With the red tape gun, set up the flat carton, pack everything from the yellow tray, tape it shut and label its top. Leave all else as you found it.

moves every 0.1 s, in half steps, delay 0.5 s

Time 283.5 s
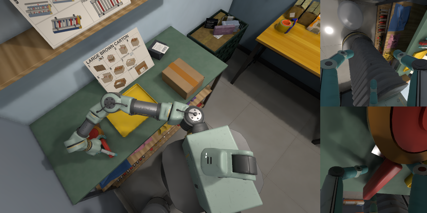C566 R406737284523597503579480558104t500477639i560530645m422545642e443655325 L491700166489588546406476523104t500560647i552470647m448470647e560661110

R502450502t500497507m516491503
R502428502t500494506m514491502
R502422502t500500502i499499501m511493500
R502418502m510494500
R502416502t500502500m511494500
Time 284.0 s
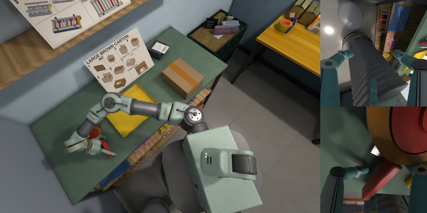C566 R406737284523597503579479558099t500479639i555530645m424544644e443655325 L491700166489588546406476523104t500560647i552470647m448470647e560661110

R502400502m511494500
R504392502m511494500
R504410502m511494500
R504444502m511494500
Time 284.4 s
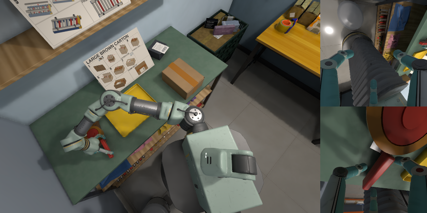C566 R406729284523597503579480558087t500474646i552531646m440534647e444650326 L491700166489588546406476523104t500560647i552470647m448470647e561661110

Rm510494500
Rm510494500
Rm510494500
Rm510494500
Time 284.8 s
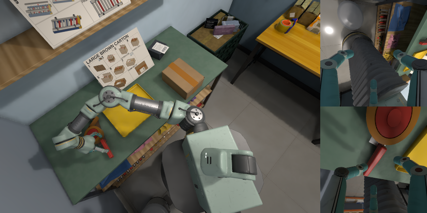C566 R406715284523597503579480558076t500476646i552530647m453527646e446641327 L491700166489588546405477523104t500560647i552470647m448470647e561661110

Rm510494500
Rt500503499i496498500m502499499 B499499498
Rt500513495i481489499m512493494 B495494489
Rt500500501i496498500m504498500 B489487475
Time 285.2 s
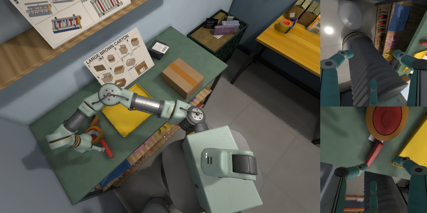C566 R406708284523597503579480558067t500476646i552530647m465520647e447638326 L491700166489588546406476523104t500560647i552470647m448470647e560661110

Rt500496502i493496500m502499502 B483479460
Rt500493503i491495500m498501503 B477472447
B471466436
Ri490494500 B467462428
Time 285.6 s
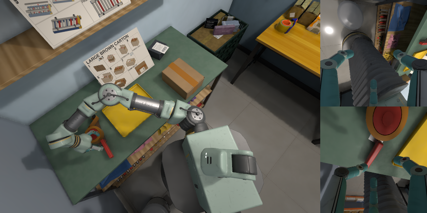C566 R406708284523597503579479558058t500476646i552530647m476514646e447638326 L491700166489588546406476523104t500560647i552470647m448470647e560661110

Ri489494500 B465460424
Ri489494500 B465460423
Rt500501499m502499499 B465462425
Rt500512494i486492493m516491492 B468465430
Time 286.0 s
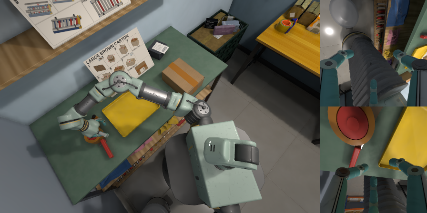C566 R414708308523597501584479549047t500477647i541523647m479512647e459638347 L487700182494588547408476532104t500560647i552470647m448470647e550661119

Rt500499500i496498500m500500501 B472469438
Rm497502502 B478474450
Rt500493503 B484481464
Rm496502501 B492489479
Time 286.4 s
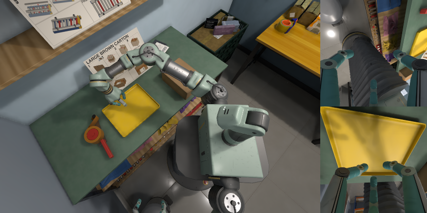C566 R438708355523597496593480530037t500476647i527516647m479512647e490637383 L483700217504588547417477551104t500560647i552470647m448470647e532661141

B497494490
B499491488
B497483475
B495472459
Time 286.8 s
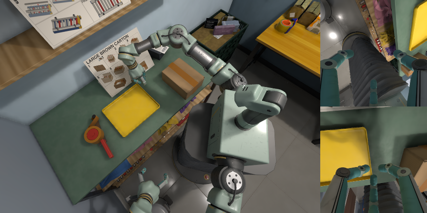C566 R467708390521597491597480513026t500479646i519511646m483510646e522638407 L486700246512589545428477565104t500560647i552470647m448470647e520661163

B493463446
B491455435
B490450428
B489448424
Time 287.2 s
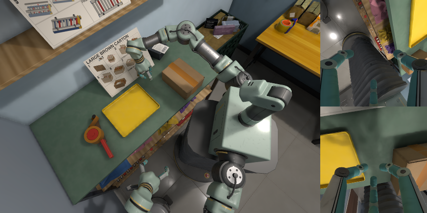C566 R474708397522597491597479509031t500476647i521512647m479512647e531638413 L486701252514588545431477568104t500560647i552470647m448470647e517661169

B489448423
B489450425
B490454431
B491460440
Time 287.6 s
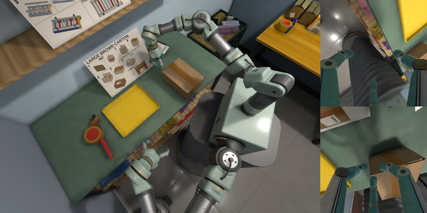C566 R497708426520597488598479495031t500476647i521512647m479512647e556638433 L489700281520588542441476578104t500560647i552470647m448470647e506661193

B494467452
B496476466
B498487481
hold
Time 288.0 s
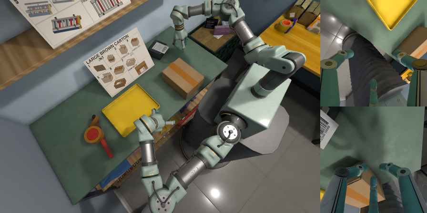C566 R538708461517597484594479474031t500476647i521512647m479512647e597637455 L499700321529588537459477588104t500560647i552470647m448470647e497661231

hold
hold
hold
hold
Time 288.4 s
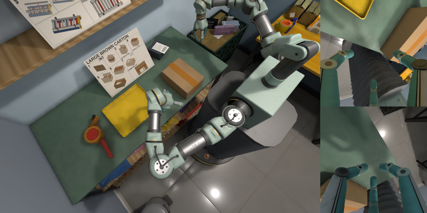C566 R570708479514597481590480460031t500476647i521512647m479512647e626638464 L511700346534589532473477593104t500560647i552470647m448470647e496661257

hold
hold
hold
hold
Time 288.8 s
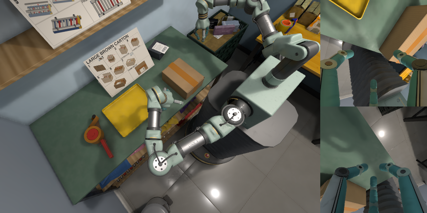C566 R571708479514597482589479460031t500476647i521512647m479512647e628638465 L510701347534588532473477593104t500560647i552470647m448470647e496661259

hold
R494498494498496506500
R480498486494490514500
R460498472488480526500e496510502
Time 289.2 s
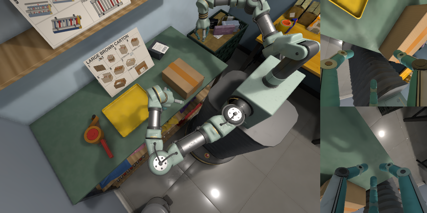C566 R572708480514597481589479459031t500476647i521512647m479512647e628638465 L511700348534588532474476594104t500560647i552470647m448470647e496661259

R440494458482472538500e496510502
R416486444478462552500e496512502
R396474432476458566500e498516504
R380458422476456580500e500520506
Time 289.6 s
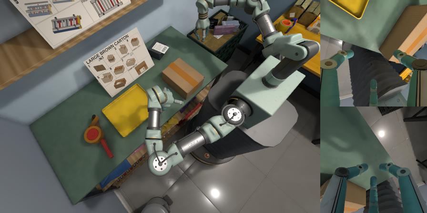C566 R571708479514597481589480460031t500476647i521512647m479512647e628638465 L511700347534588532473476593104t500560647i552470647m448470647e496661259

R368436413476456590500e502522506
R362410411478460600500e504526508
R360384415480466608500e504526508
R364362425482476614500e506524508
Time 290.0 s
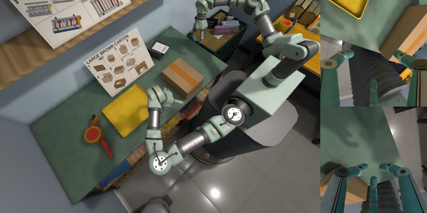C566 R563708474501597475596492473031t500476647i521512647m479512647e628639465 L511700347534588532473476593104t500560647i552470647m448470647e496661259

R374342442484486614500e504528508
R390328460488498610500e508528508
R410324482490510604500e508532510
R428326502490520594500e510528508
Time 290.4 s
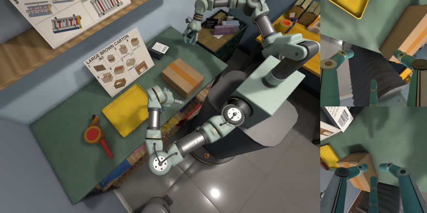C566 R542700461468586459594532494031t500476647i520512647m479512647e629641466 L511700347534588532473477594104t500560647i552470647m448470647e496661259

R448340518492526582500e506528508
R462356532492530570500e504526506
R476378538494532558500e504526506
R486400542494530546500e504520504
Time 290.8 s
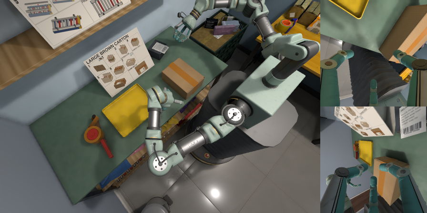C566 R521678451433552448562579499032t500476647i520512647m479512647e630644467 L511700347534588532473476593104t500560647i552470647m448470647e496661259

R494420538494526534500e502518504
R500442530496520524500e502512502
R502462520496514514500
hold
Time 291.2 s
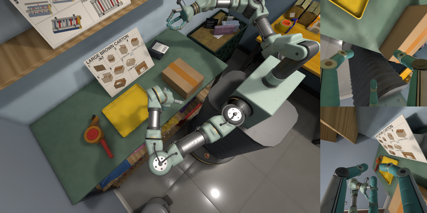C566 R510652452412514455520597491032t500476647i520512647m479512647e632647468 L511700347534588532473476594104t500560647i552470647m448470647e496661259

R502490504498504504500
hold
hold
hold
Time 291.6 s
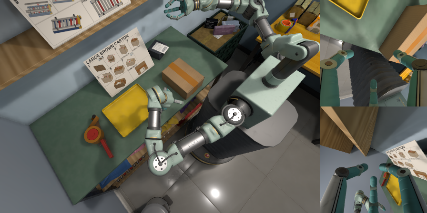C566 R507638458406494468498599487032t500476647i520512647m479512647e633649469 L511700347534588532473476593104t500560647i552470647m448470647e496661259

hold
hold
R506496500
hold
